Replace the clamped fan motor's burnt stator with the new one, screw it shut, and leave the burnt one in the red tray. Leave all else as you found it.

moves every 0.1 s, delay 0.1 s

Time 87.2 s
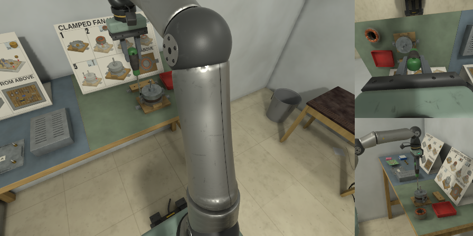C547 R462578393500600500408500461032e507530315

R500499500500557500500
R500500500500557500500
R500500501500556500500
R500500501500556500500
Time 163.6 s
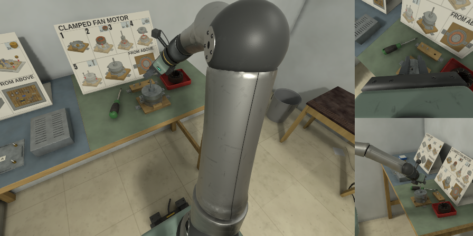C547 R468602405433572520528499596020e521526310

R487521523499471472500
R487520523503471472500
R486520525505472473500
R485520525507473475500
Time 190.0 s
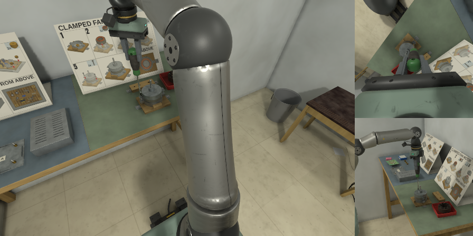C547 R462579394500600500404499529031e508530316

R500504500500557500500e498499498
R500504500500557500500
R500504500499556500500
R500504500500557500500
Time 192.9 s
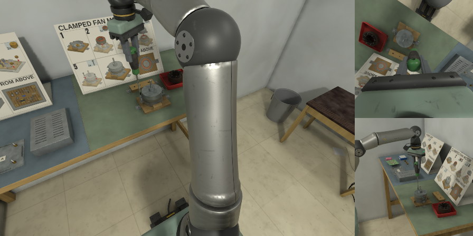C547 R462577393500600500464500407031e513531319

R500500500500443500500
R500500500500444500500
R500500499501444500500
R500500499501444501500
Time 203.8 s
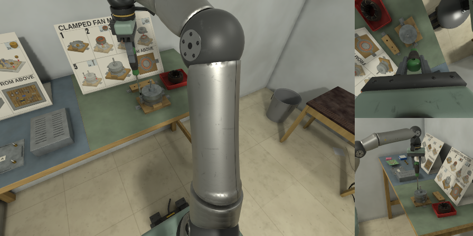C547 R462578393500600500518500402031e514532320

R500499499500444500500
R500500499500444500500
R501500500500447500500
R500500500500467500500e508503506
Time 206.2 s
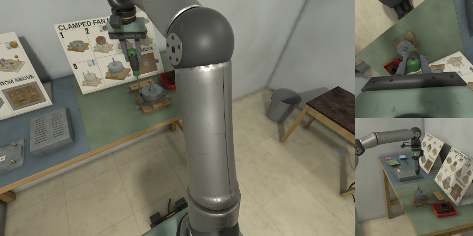C547 R462579393500600501400500506031e509530316

R501502499499557501500
R500502499499557501500
R499502499499557500500
R499502499499557500500
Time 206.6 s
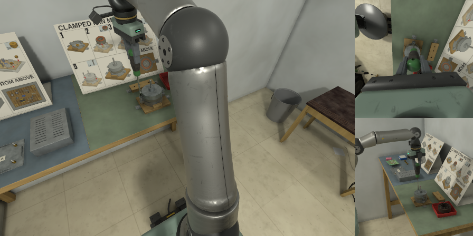C547 R462579393500600501440499580031e506529314

R500502499499558501500
R500502499499557501500
R499502499499553501500e498500500
R499498500499533500500
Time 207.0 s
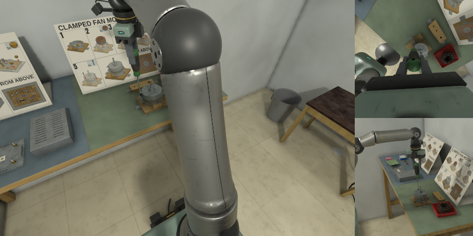C547 R463580393500600501522499597031e504529312

R499495500499507501500
R499495500500478501500
R500497500501455500500
R500499501500445500500
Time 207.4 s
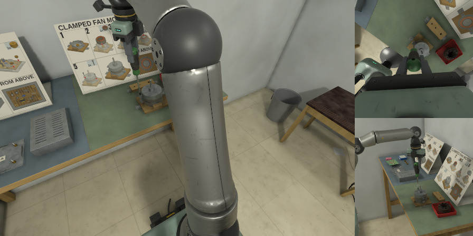C547 R462578393499600500516500599031e504529313

R500500501500444500500
R500501501500444500500
R499500500500444500500
R500499500501443500500
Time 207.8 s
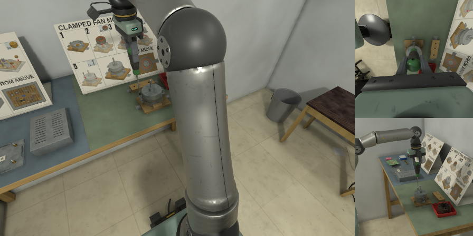C547 R462578393500600500436500576031e506530315

R499499500501443500500
R499500500500444500500
R500501500500443500500e508501506
R500500499500443500500
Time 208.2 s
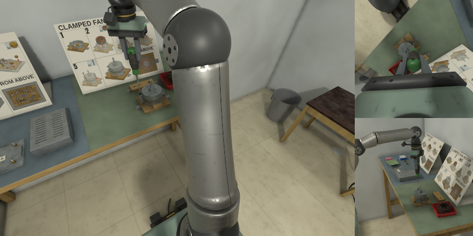C547 R462578393500600500400500500031e508530316

R500499500500444500500
R499500500500444500500
R500500499501443500500
R499500499501443500500
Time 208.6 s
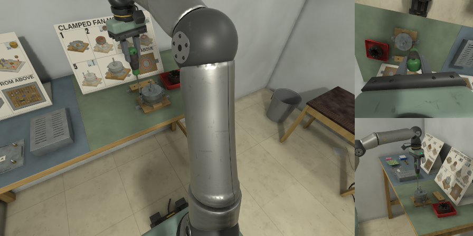C547 R462578393500600500436499423031e511531318

R500499499500443500500
R501500499500444500500e510503507
R501500499501444500500
R500500500500443500500
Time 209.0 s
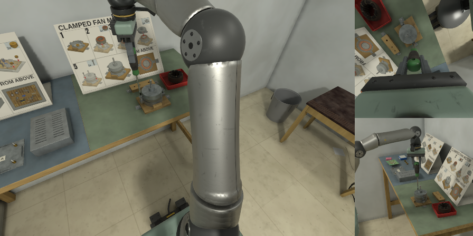C547 R462578393500600500518500402031e514531320

R499500499500443500500
R501500500500444500500
R501500500501447500500
R500500500500468500500
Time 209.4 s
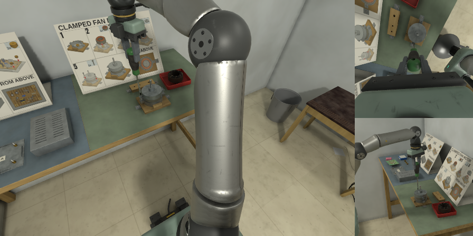C547 R462578393500600500587500450031e518533322

R500499500500489500500
R500500500
hold
hold
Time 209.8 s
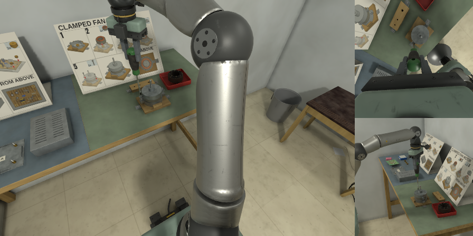C547 R462578393500600500595500467031e519533323

R500504500
R500507500500504500500
R500505500500524500500
R499502500499546500500
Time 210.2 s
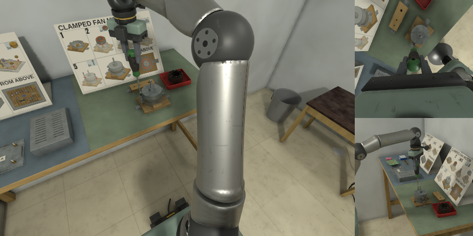C547 R462580393500600500592500460031e519533323

R499502500499556500500
R499502500499557500500
R500502500499557500500e494498497
R500502501499557500500
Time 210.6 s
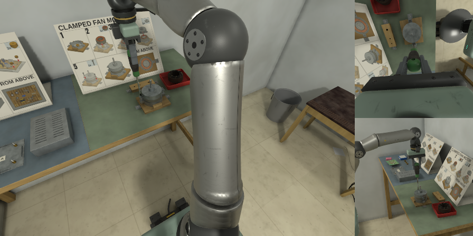C547 R462580393499600501533501405031e515531320

R500502501499557500500
R500502500499557499500
R500502500499557499500
R501503500499558500500
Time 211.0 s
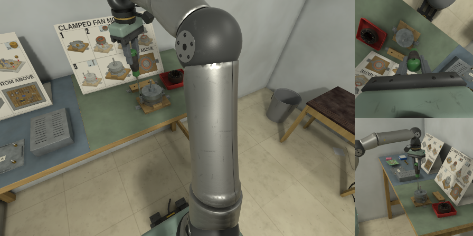C547 R462580393500600501449501414031e512531318

R501503500498558500500
R500503500498558500500
R500503500498557500500
R500503499499557500500e497500499
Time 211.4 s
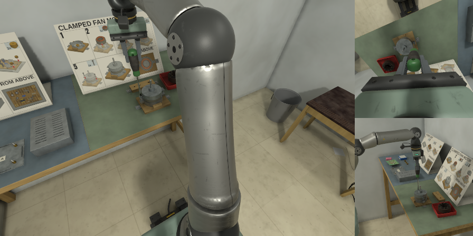C547 R462580393500600501401500485031e509530316

R500503499499557500500
R501503499498557501500
R500503499498557501500
R499503499499557500500
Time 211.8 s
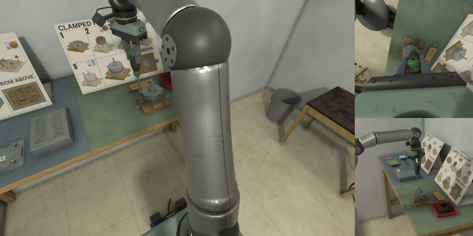C547 R462580393500600501424499565031e507530315

R499503499499558500500
R500503499499558501500
R500503499499557501500
R499502499499553501500
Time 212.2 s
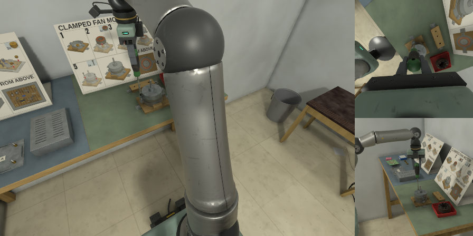C547 R463580393500600501502499600031e505529313

R499499499499533500500
R499495500499508500500
R499495500499478501500
R500498501500455501500
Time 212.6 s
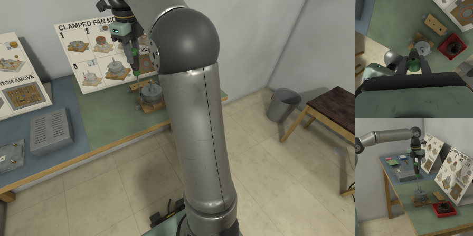C547 R462578393500600500534500594031e503529313

R500499501501445500500
R500499500501443500500
R500500500500444500500e508501505
R500500500500444500500
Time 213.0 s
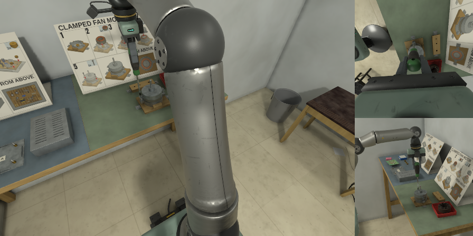C547 R462578393500600500453500588031e505529313

R500500501500444500500
R499500500500444500500
R499500500500443500500
R499500500500443500500
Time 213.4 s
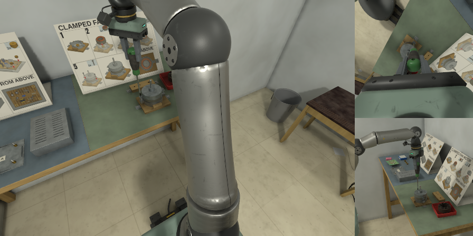C547 R462578393500600500402500521031e508530316

R499500500500444500500
R500500500500444500500
R500499499501443500500
R500500499501443500500e509501504
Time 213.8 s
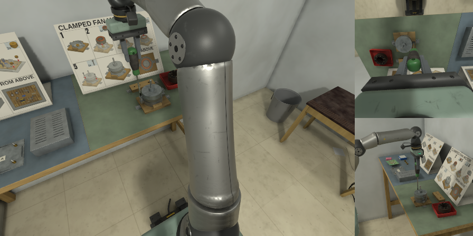C547 R462578393500600500421500439031e510531317

R500500499500444500500
R500500500500444500500
R499499499500443500500
R501500499500443500500
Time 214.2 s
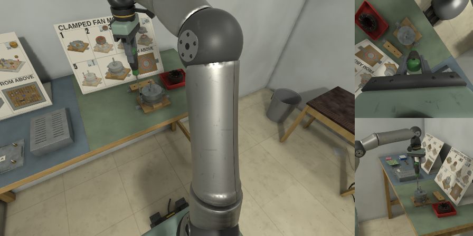C547 R462578393500600500496500400031e513531319

R501500499500444500500
R500500499500444500500
R500500500500444500500e511504508
R501500500500447501500
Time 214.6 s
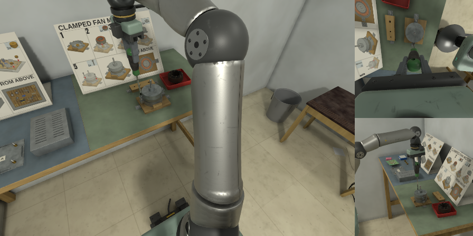C547 R462578392500600500574500433031e516532321

R501500500500467501500
hold
hold
R500500500500500500500
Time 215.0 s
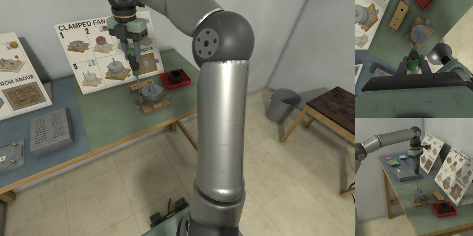C547 R462579392500600500594500467031e519533323

hold
R500500500
R500504500
R500507501500504500500
R500505501500524500500
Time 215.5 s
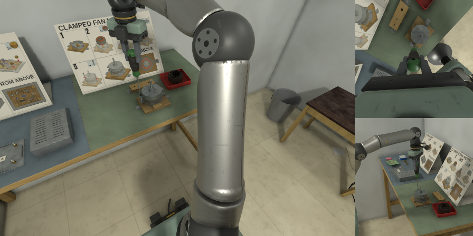C547 R462580393500600500594500466031e519533323

R499503500500545499500
R499503500500555499500
R500503501500557500500
R500503501499557500500
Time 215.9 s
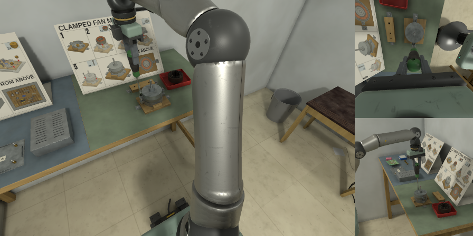C547 R462580393499600501553501415031e516532321

R500503501499557499500
R500503500499558499500
R500503500499558500500
R500503500499557500500
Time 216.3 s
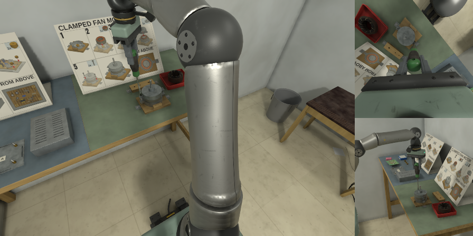C547 R462580393499600501468501405031e513531318

R500503500499557500500e495500499
R501503500499557500500
R501503500498557500500
R500503500498557500500
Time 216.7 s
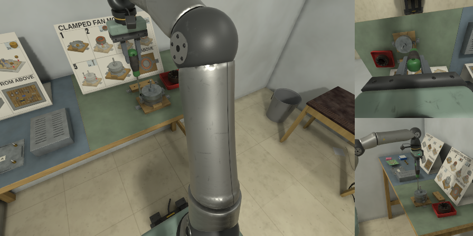C547 R462580393500600501407500463031e510530317

R500503500499557500500
R500503499499557500500
R500503499499558500500
R500503499499558501500
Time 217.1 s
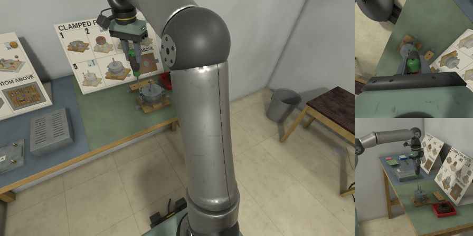C547 R462580393500600501412500547031e507530315

R500503499499557501500
R500503499499557501500
R499503499499557501500
R499503499499557501500e498500499
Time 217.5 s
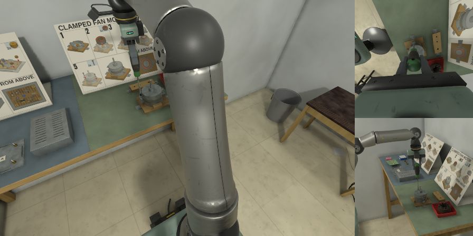C547 R463580393500600501480499598031e505529313

R499503499499553500500
R499503500499533501500
R499503500500512500500
hold
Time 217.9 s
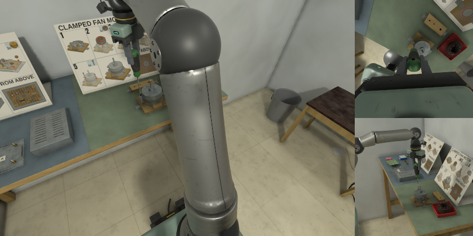C547 R463580393500600500540500592031e503529313

hold
R500498500
R500494500500498501500
R500491500500488501500
R500491501500475500500
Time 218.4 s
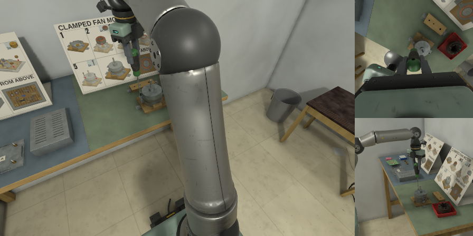C547 R462579393500600500540500592031e503529312

R500492501500462499500
R501491500500452500500
R505493499500448500500
R510496499500447500500
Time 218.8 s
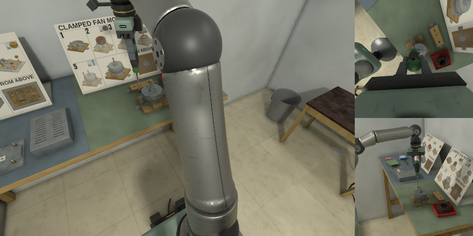C547 R463575393500600500485500599031e505530314

R511498498500446500500
R512498498500446500500
R512498498500447500500
R512498498500447500500
